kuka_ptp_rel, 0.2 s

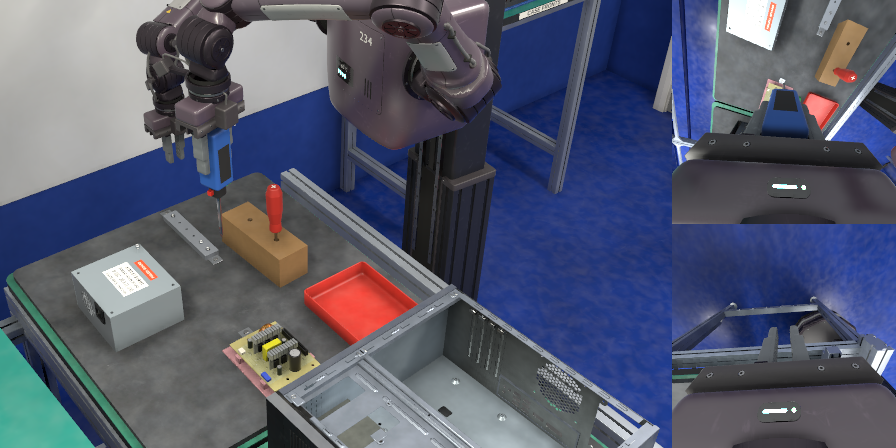R joints 98 89 -124 110 -65 -9 12, 337 -441 34, 0 0 -100, -99 -12 0, 17. L joints 142 19 -123 99 -70 46 96, 467 74 359, 0 1 -100, -93 -38 0, 42. Torso joints 751. Base. Camera 974 1226 1183, -43 -67 -61, -85 53 2

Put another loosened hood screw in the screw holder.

R: PTP_REL {A1 -0.09, A2 -0.24, A3 -0.08, A4 -0.43, A5 0.20, A6 0.25, A7 -0.18}
L: PTP_REL {A1 -0.18, A2 -0.43, A3 -0.07, A4 -0.47, A5 0.02, A6 0.12, A7 -0.08}
L: GRIP(31.9)
SET_base({forward -0.4, left -1.5, turn_left -0.25})
